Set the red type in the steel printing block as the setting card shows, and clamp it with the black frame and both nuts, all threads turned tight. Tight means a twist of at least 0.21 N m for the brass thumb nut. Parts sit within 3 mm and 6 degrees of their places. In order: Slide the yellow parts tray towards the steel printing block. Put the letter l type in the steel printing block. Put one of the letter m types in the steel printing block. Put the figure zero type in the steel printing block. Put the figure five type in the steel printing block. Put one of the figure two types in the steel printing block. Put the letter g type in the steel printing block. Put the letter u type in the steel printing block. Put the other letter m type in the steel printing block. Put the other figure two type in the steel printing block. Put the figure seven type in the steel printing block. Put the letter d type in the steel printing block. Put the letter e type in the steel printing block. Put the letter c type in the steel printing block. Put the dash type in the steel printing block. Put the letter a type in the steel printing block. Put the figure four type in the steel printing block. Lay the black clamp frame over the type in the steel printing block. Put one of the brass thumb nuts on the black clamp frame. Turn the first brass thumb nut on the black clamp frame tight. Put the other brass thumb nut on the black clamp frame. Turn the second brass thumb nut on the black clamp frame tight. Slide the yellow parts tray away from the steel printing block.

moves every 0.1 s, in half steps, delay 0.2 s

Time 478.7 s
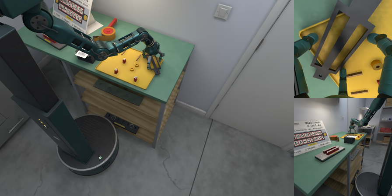C555 R512725489500600500403500474109t500438653i554531653m445532653e437674453

Ri491495500m510494500
Rt500495500i500500499m501500500
Rt500499500i497498500m503498500
Rt500505500i493496500m507496500
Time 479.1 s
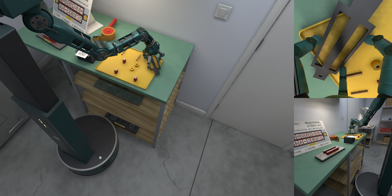C555 R512725489500600500403500474098t500441653i549528652m451528653e437674453

Rt500507500i490494500m510494500
Rt500509500i488493499m512493499
Rt500512500
R500498500t500513499i492495499
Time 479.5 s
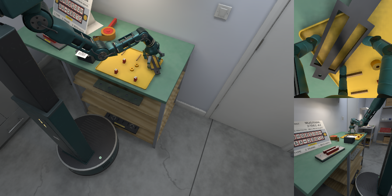C555 R512725489500600500403500474090t500441653i544525653m456525653e437674453

R500486500t500512499i494495499m507495499
R498468501i494495499m507495499
R495446504499500498500i494495499m507494499
R485434506497500497500i494495499m507494499
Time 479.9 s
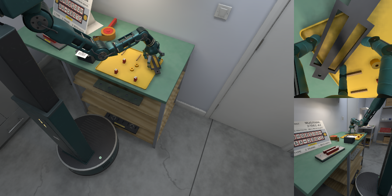C555 R512722489500600500403500474089t500441652i543525652m457525653e437674453

R455440517490498498500i494494499m506494499
R426454531487496499500i495494499m506493499
R410468538487496501500i495494499m506493499
R404478541490494502500i495493499m506493499
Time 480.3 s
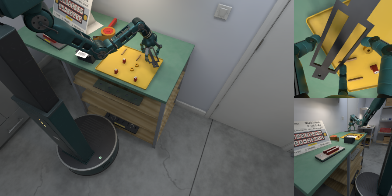C555 R503709492502600494404501473089t500441652i543525652m457525653e433675457

R404486539491494504500i495493499m505492499
R403488537492494506500i496493499m505492499
R405490536493492505500i496493499m505492499
R403492537496490506500i496493499m505492499
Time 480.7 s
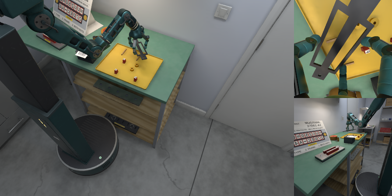C555 R479705502501599487405497468089t500441652i543525652m457525652e423679461

R401494538496490506500i496493499m504492499
R402496535496490506500i496493500m504492499
R404496534496490506500i497492500m504492499
R403496533498490505500i497492500m504492499
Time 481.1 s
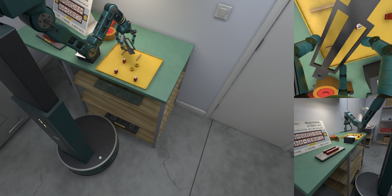C555 R460704508499599485408493462089t500441652i543525652m457525652e413681464

R403496533499488507500i497492499m504492499
R402496531499488507500i497492499m504492499
R400496532500488504500i497492499m504492499
R400498532502488504500i497492499m504492499
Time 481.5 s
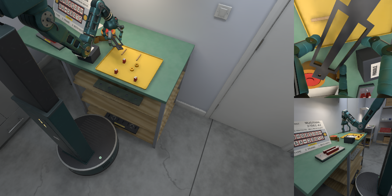C555 R439703515496599483412489454089t500441652i543525652m457525652e405683467

R401498529502486504500i497492499m504492499
R403498526500486504500i497492499m504492499
R402498526502486506500i497492499m504492499
R400498525504486505500i497492499m504492499
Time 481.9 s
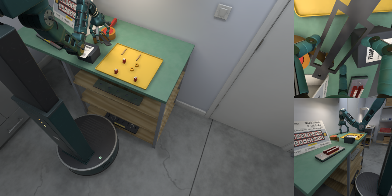C555 R417703522496599483417488445089t500441652i543525652m457525652e395683469

R400498525503484503500i497492500m504492500
R401500523503484503500i497492500m504492500
R401500523505486502500i497492500m504492499
R400500521506486504500i497492499m504492499
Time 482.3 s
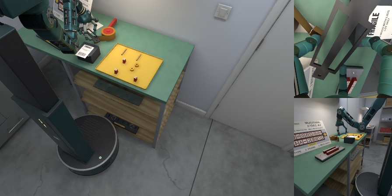C555 R394703527496599485424487436089t500441652i543525652m457525653e386682471

R400500521506486504500i497492499m504492499
R399502519507486501500i497492499m504492499
R399504519507486501500i497492500m504492499
R399506517508486503500i497492500m504492499
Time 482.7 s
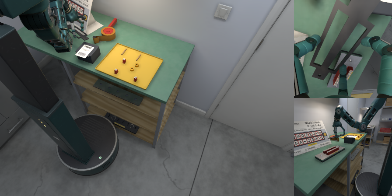C555 R372703532496599489432490427089t500441652i543525652m457525652e376680472

R400508514510488502500i497492499m504492499
R400512516511488500500i497492499m504492499
R404520515510490498500i497492499m504492499
R411528512509492496500i497492499m504492499
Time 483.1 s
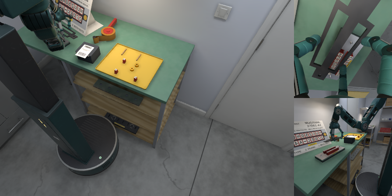C555 R350706536497600495440494420089t500441652i543525652m457525652e367678472

R439536509507494497500i497492499m504492499
R469538504504498498500i497492499m504492499
R492524501502500499500i497492500m504492499
R500506500i497492500m504492499
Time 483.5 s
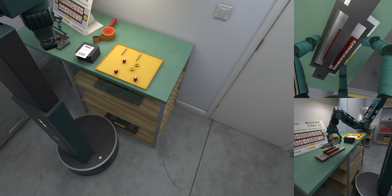C555 R336713538500600500443500418089t500441652i543525652m457525652e360676471

Ri497492500m504492500
Ri497492499m504492499
R496500500i497492499m504492499
R478502500i497492499m504492499
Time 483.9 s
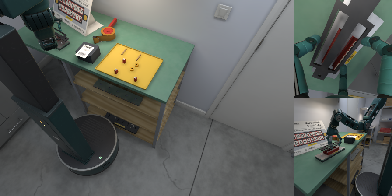C555 R335714538500600500443500418089t500441652i543525652m457525652e360676471

R460504502i497492499m504492499
R455510502i497492499m504492499
R461516501i497492500m504492500
R478516500i497492500m504492500
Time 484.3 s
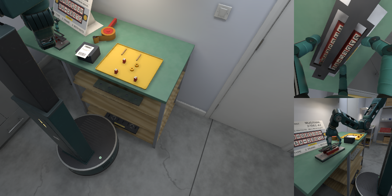C555 R327716538500600500443500418089t500441652i543525652m457525652e356674472

R494514501500500500500i497492500m504492499
R502514499i497492499m504492499
R502514499i497492499m504492499
R502514499i497492499m504492499
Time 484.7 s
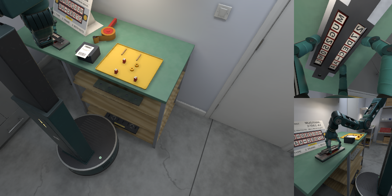C555 R326719538500600500443500418089t500441652i543525652m457525652e355673472

R500512500i497492500m504492499
Ri497492500m504492499
Ri497492499m504492499
Ri497492499m504492499
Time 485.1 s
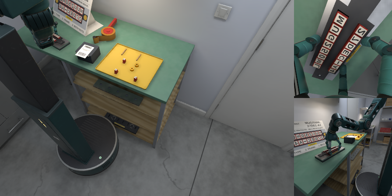C555 R326722538500600500443500418089t500441652i543525652m457525652e355673472

Ri497492499m504492499
R500500500t500509500i497495500m503494500
R500500500t500503500i499498500m501498500
Rt500499500i501500500m499500500
Rt500499500i501501500m499501500
Rt500499500i502501500m498501500
Rt500498500i502501500m498501500
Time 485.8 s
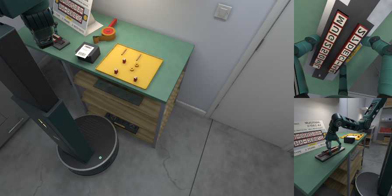C555 R326722538500600500443500418092t500439652i544525652m456525652e355673472

Rt500495500i506504500m494504500
Rt500496500i509505500m491505500
Rt500499500
Rt500503500
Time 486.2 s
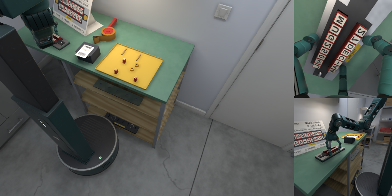C555 R326722538500600500443500418106t500435652i551530653m449529653e355673472

Rm498501500
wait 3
R500484500t500503500i497498500m502499500
R504466500t500509500i492496500m507496500
R522448500500504500500t500512500i489494500m510494500
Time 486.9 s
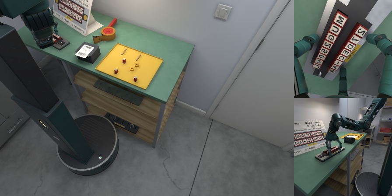C555 R326721538500600500443500418107t500438652i553531652m447531653e355673472

R544440496500508500500i489494500m510494500
R580450494499514498500t500505500i490494500m510494500
R613468491498520496500t500504500i490494500m510494500
R628480489496522495500t500508500i490494500m510494500
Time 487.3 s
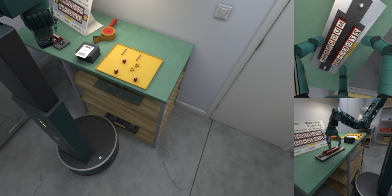C555 R332710538500600501439500420083t500450652i542524652m457525653e359675472

R631486486495524493500t500512500i490494500m511494500
R628490480494524492500t500512500i490494500m511494500
R627494476492524492500t500512500i496498500m505497500
R625496473492524492500t500505500i496498500m504498500
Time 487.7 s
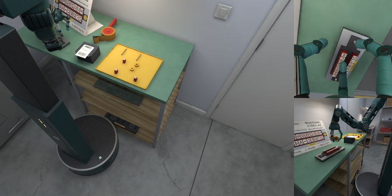C555 R361706535503600498427501432057t500460652i530517652m469518653e371680471

R626496468492524492500t500505500
R624496465492524492500t500502500i497498499m504498499
R622498461491526493500t500506498i493496497m508495497
R620502455491526493500t500501500i499499500m501499500
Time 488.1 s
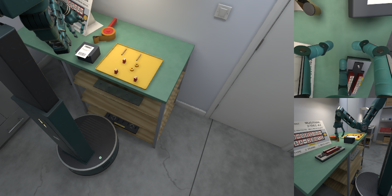C555 R392705528507599491414501449042t500470652i525514652m475515653e382683469

R620502449491526493500i502501501m498501501
R617504444491528495500t500499501
R613506439492530497500
R611506433492532497500
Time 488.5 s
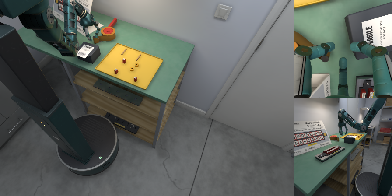C555 R418705516508598482405501468040t500471652i524514652m476514652e392685466

R607508430490534498500
R605508425491536499500
R601506420494536501500
R596506414496538502500
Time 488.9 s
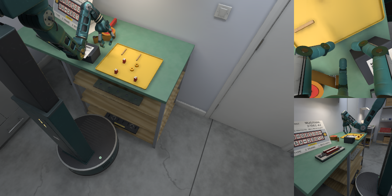C555 R439706503503597476401501489040t500471652i524514652m476514653e402686462

R593508408496540502500
R589508403496542502500
R584506401496544502500
R579506399497544503500
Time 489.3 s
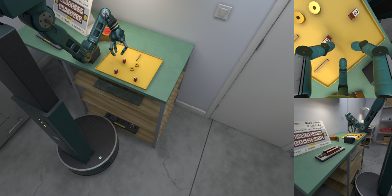C555 R460708483493596474402498520040t500471652i525514652m476514653e413685456

R575504394499542503500
R570504390501542502500
R565504388503542501500
R559506384502540499500
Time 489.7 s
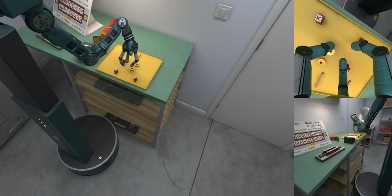C555 R477709460481596477414495551040t500471652i525514652m476514653e424683449

R556506381502536499500
R551504380502536499500
R546504378503534497500
R539506377502532495500
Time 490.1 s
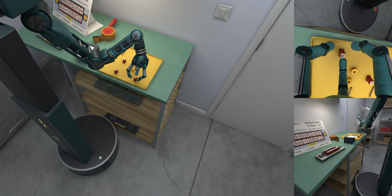C555 R490711434475596486433493574040t500471652i525514652m476514653e435679438

R536506376501528493500
R532504376501526493500
R527506373501524491500
R524506372500522489500
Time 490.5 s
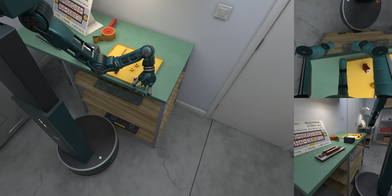C555 R499712403475597496455492589040t500471652i525514652m476514653e442675425

R521506371499520487500
R518506373500518485500
R514506375499518483500
R511504373498516481500
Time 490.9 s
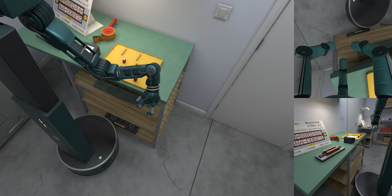C555 R504713378482598499467494594040t500471652i525514652m476514653e446669410

R509504379498514481500
R505504400497512482500
R504502429497508484500
R502500464
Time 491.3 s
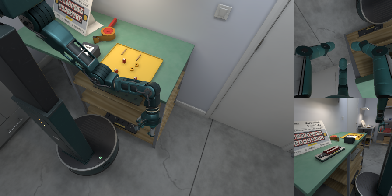C555 R506715351494600501479498598040t500471652i525514652m476514653e447663397

R501498491
R501500502497500499500
hold
R501500502
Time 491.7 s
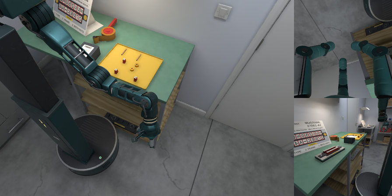C555 R506715344500600501481499598040t500471652i525514652m476514653e446662394

B494500505
B484500515
B473499525
B463499535
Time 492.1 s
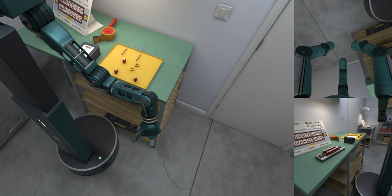C555 R507715345500600500480500598040t500471652i525514652m476514653e445663393

R498500494 B453498542
R499500498 B445498549
B440497554
B437497558
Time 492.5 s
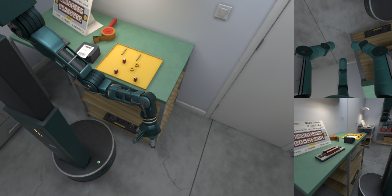C555 R506715343500600500469500595040t500471652i525514652m476514653e439662383

B435496560
B436496560
B438496556
B442497551
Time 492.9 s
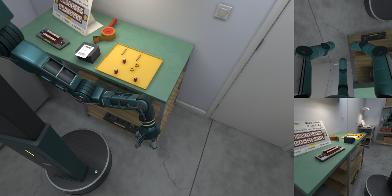C555 R506715341500600500450500587040t500471652i525514652m476514653e432663369

B448498545
B457498539
B466499532
R500500504 B476499521
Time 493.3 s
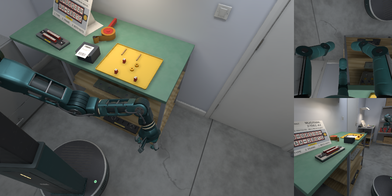C555 R506715338500600500438500579040t500471652i525514652m476514653e429663355

B488499511
R500500502 B499499504
B510499504
B520500509
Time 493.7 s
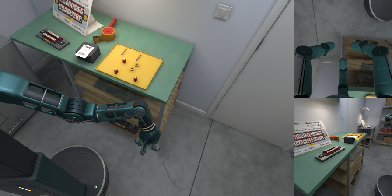C555 R506715337500600500435500576040t500471652i525514652m476514653e429663351

B530500516
B538500520
B547501523
R499498506 B554501527
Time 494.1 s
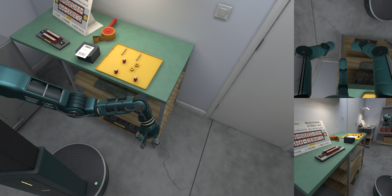C555 R506715350500600501433500575040t500471652i525514652m476514653e427663365

B559501527
B563502528
B566502530
B567502529
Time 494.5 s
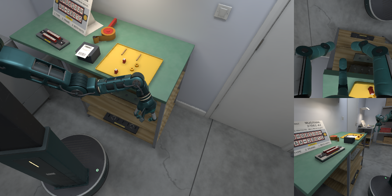C555 R502715385500600500428500569040t500471652i525514652m476514653e422662396

B567502529
B565502528
B561502525
B555502523
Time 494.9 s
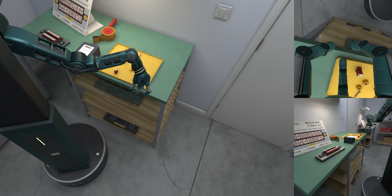C555 R492715432500600500421500562040t500471652i525514652m476514653e414662430

B548501520
B541501515
R500500494 B532501513
B522501509
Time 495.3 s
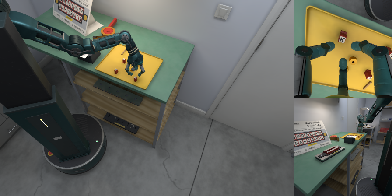C555 R484715461500600500418500557040t500471652i525514652m476514653e405662454

R502500494 B512501504
hold
hold
hold
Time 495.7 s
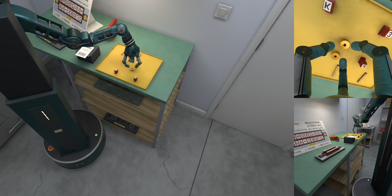C555 R481715470500600500417501555040t500471652i525514652m476514653e403662462

hold
hold
hold
hold
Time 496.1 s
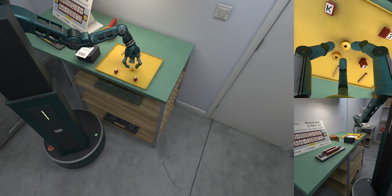C555 R481715469500600500417500555040t500471652i525514652m476514653e403662461

hold
hold
hold
R494520508
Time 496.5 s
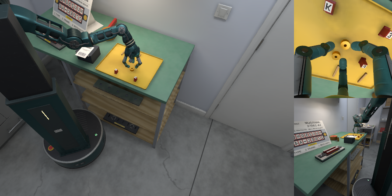C555 R481715469500600500417500555040t500471652i525514652m476514653e403662461

R488538512
R490542509
R496536505
R499530502
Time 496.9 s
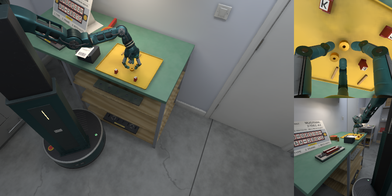C555 R480720471500600500417500555040t500471652i525514652m476514653e401664462

R500522500
R500512500
hold
hold
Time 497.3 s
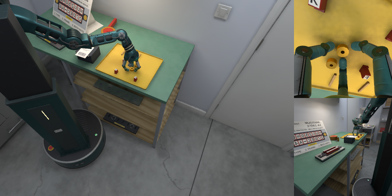C555 R479726471500600500417500555040t500471652i525514652m476514652e401664462

Rt500505500i496498500m504498500
Rt500510500i491495500
Rt500505500m504497500
Rt500505500i495497500m505497500
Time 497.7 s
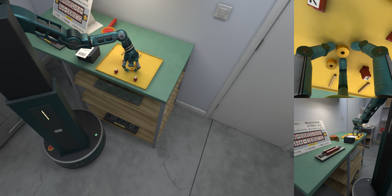C555 R479726471500600500417500555034t500476652i522513653m477513653e401664462

Rt500499500i496498500m504497500
Rt500501500i498499500m501499500
Rt500504498i494497497m504498497
Rt500507497i490494495m508495496
